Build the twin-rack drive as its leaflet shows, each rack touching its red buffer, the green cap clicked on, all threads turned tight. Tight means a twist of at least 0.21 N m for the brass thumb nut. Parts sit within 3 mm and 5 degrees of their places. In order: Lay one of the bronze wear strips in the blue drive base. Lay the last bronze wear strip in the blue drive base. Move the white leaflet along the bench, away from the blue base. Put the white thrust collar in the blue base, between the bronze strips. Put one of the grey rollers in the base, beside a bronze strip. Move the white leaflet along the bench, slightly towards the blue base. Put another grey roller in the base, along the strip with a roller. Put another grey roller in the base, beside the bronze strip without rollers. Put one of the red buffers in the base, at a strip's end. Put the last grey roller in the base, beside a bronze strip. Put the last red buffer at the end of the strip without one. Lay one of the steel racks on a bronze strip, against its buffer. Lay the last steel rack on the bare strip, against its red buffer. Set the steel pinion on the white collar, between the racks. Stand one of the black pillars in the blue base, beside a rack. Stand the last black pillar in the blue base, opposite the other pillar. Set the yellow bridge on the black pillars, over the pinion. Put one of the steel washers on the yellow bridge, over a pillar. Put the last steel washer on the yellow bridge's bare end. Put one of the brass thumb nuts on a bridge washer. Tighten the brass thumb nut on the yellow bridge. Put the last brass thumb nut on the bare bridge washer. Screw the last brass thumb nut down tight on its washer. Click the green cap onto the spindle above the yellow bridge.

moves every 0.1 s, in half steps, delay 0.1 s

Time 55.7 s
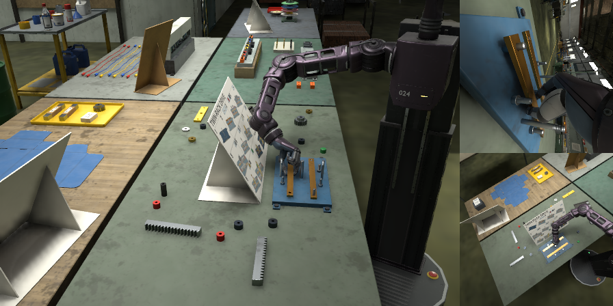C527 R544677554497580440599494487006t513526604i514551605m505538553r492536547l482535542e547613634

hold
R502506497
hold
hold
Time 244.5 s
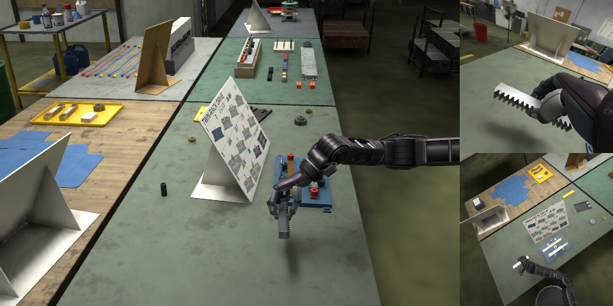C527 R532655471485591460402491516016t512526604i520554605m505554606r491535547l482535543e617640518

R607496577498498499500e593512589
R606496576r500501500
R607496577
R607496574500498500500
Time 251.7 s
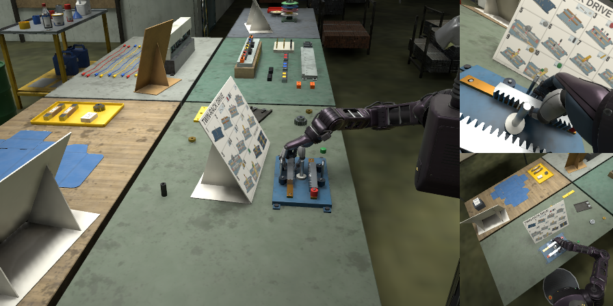C527 R544674557484595474403490522017t512526604i520555605m505555606r491535549l482534544e630649600

Rt501491501i500507501m500506500r500499506
Rt501490501i500506500m500506500
Ri500502500m500502500r500499503l500500501
Rt500499500l500500501
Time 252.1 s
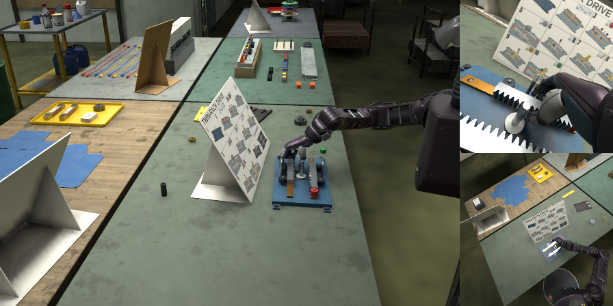C527 R544674557484595474403490522033t513516605i520562605m505562605r491534555l481534547e630649600

Rt500501500l500500501
Rt500502500l501500501
Rl501499502
hold
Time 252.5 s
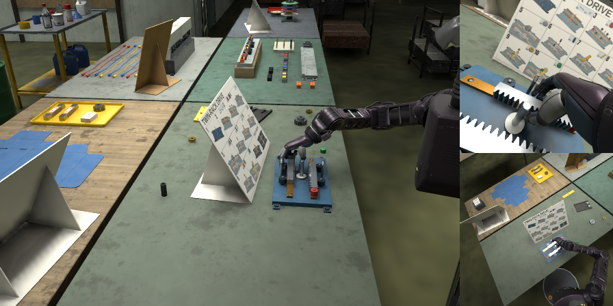C527 R544674557484595474403490522032t513517604i520562605m505562605r491533555l482533549e630649600

hold
R500486497
R501468498
R502442504
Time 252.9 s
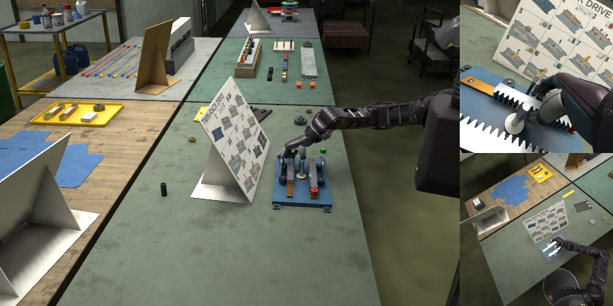C527 R544671557484595474403490522031t513518604i520562605m505562605r491533555l482533550e629648600

R504424514t500494500i500506500m500506500e492448519
R510426536503504500500t500492500i500507500m500507500e509442525
R516444561505508497500
R522468591507512495500
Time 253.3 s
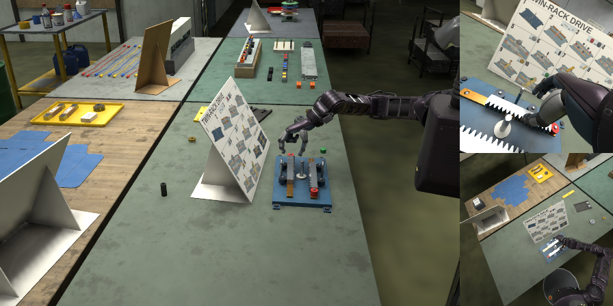C527 R546658564484596476404490525044t513511605i520568605m505568605r491533555l482533550e630638604

R528486614508514493500
R530496623508516493500
R532498627508516493500
R531500626508516493500
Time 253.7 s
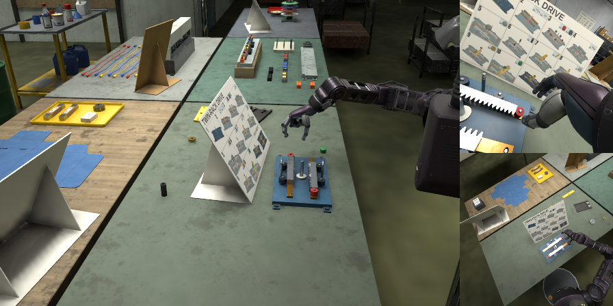C527 R551656585486597481406493533046t513510605i520568605m505568605r491533555l482533550e639634607

R529500628508516493500
R529498625509514495500
R529498628511516493500
R531498629509516492500
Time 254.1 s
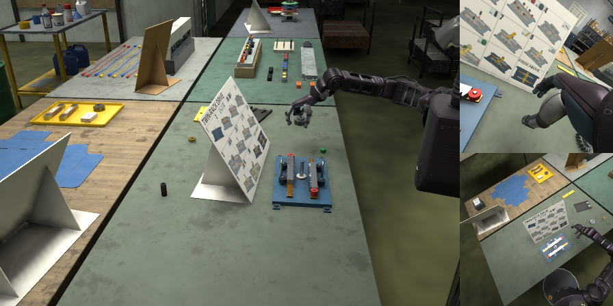C527 R558657614489599489410495543046t513510605i520568605m505568605r491533555l482533550e650628609

R531498629509516492500
R531498626509516492500
R529498628509516492500
R528500626507516491500e472490501
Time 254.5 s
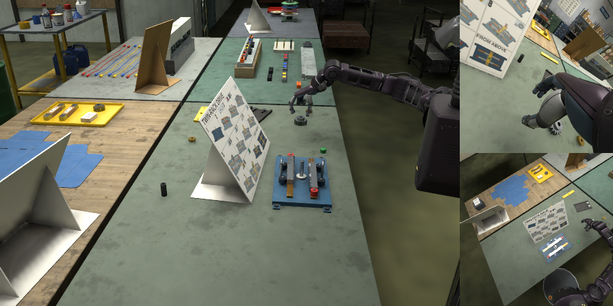C527 R564656640494600494415498552046t513510605i520568605m505568605r491533555l482533550e649627609

R527500624506514492500
R526502615508514493500
R523510597508512493500
R517530569507510495500
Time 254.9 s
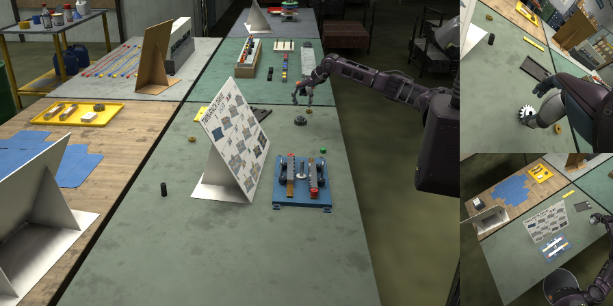C527 R570657664498600498420500560046t513510605i520568605m505569605r491533555l482533550e640625609

R508548542504506495500
R504552518
R499540504
R501520498
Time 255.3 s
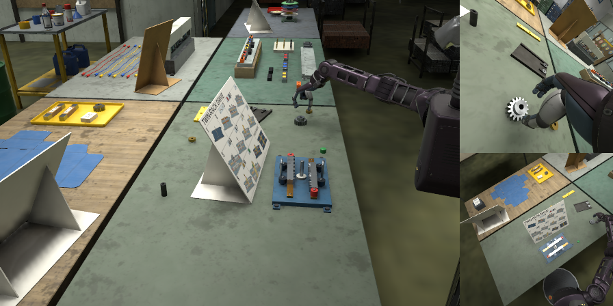C527 R571666670500600499421501562046t513510605i520568605m505569605r491533555l482533550e635627608

hold
hold
hold
hold
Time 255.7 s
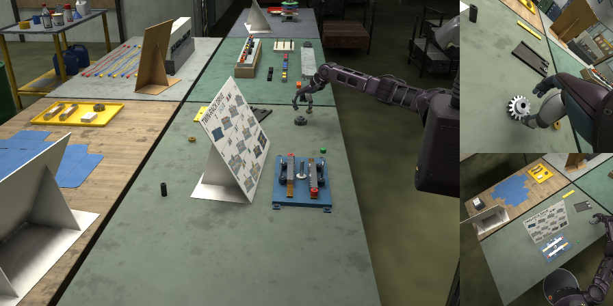C527 R571668670500600499421501562046t513510605i520568605m505569605r491533555l482533550e635628608

R498508496502500501500
R497518495
R495528493
R497534495t500506500i500495500m500495500
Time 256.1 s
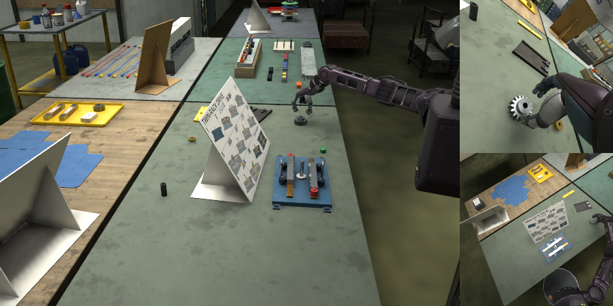C527 R570671669500600500421500562046t513510605i520568605m505569605r491533555l482533550e635630608

R498532496
R501524496i500495500m500495500
R501514496t499504500i500495500m500495500
Rt499504500i500495500m500495500
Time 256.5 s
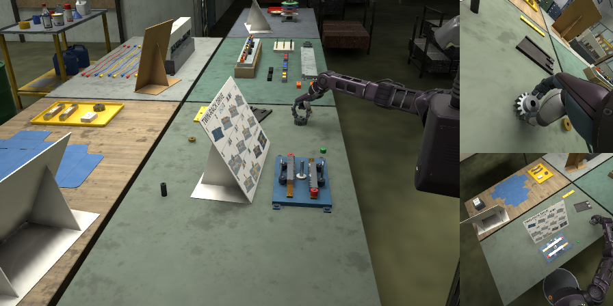C527 R570676669500600500421500562034t513516605i520562605m505562605r491533555l482533550e635632607

Rt500501500i501500500m500495500
Rt500499500i500501500m500495500
Rt500506499i500497499m500498499
Rt501509498i499495499m500497499r500501499l500500499
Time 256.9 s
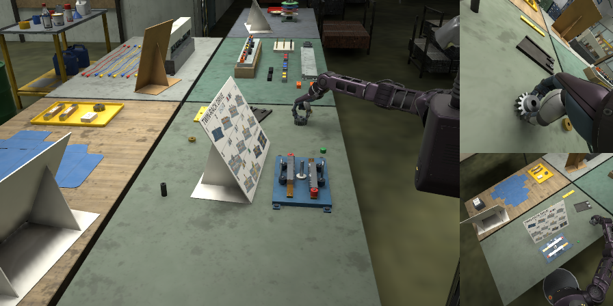C527 R570676669500600500421500562031t512516605i520561605m505559605r491533555l482533550e634632607

Rr500500498l500500498
Rt501507499i500496500m500497499r500500498
Rt500507499i500495500m500496499r500500498l500501498
R501490498t500509498i500494499m500495498
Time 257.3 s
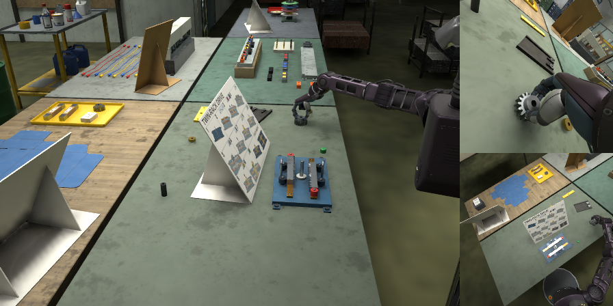C527 R570676669500600500421500562026t513520604i520559605m505558605r492534553l482533548e635632607

R501478498t500511498i499493499m500494499r500501498
R499450494502498501500t501512497m500493498l500500499
R500416487502496501500t501514497i499493498r500501498
R499398472500490500500t502516496i499492498m500492497l500500499
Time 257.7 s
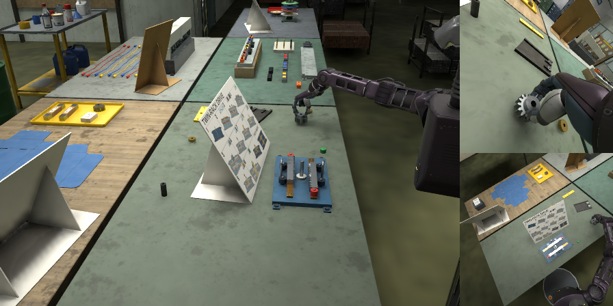C527 R570668669500600500421499561025t512520604i520558605m505557605r492534551l482534546e636629608

R494398452500480500500t502517496i499491498m500491497
R489418427500468500500t502518495r500500499l501500499
R487444400500456500500t501519495i498490498m499490497e545486505
R484470378498446499500t501520494i498490497m499490496
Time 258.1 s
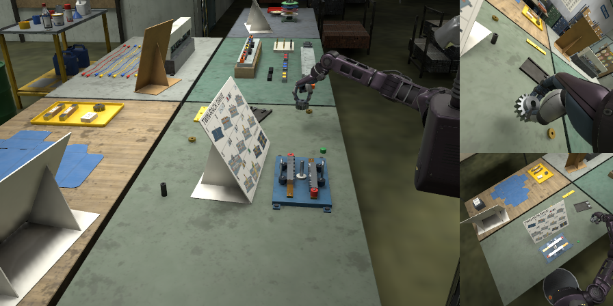C527 R568653656500600501410499544024t513521604i520557606m505557605r492535550l482534545e642625609

R481488366498440499500t502521494i498489497m499489496r500501499l500501499
R479496359497438500500t502522493
R477498357497436500500t502523492i499488496m500488495
R479496359497436500500t502524491r500500499
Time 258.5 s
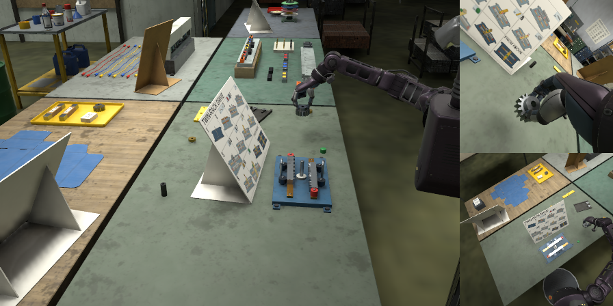C527 R564651633500600501401500510024t513521604i520557605m505557605r492536549l482535544e647625609

R481498360498438499500t502526491i498487496m500487495l500500499
R479498359497438500500e483500499
R479498356497436500500t503527490i498487496r500501499e474492500
R479496359499438502500t503529489i498486496m500486494e460488499
